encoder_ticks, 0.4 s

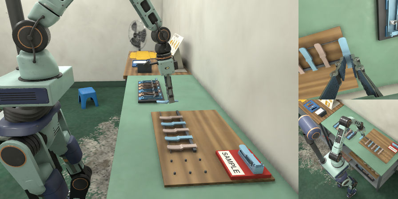R joints -15 38 -2 108 -2 23 15, 540 107 78, 18 0 -98, -1 100 0, 17. Torso joints 439. Base. Camera 394 -793 435, 5 93 -38, 100 -5 0
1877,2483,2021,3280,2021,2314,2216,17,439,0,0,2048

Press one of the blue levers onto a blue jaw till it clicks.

1712,2500,1984,3226,2023,2362,2353,0,439,0,0,2048
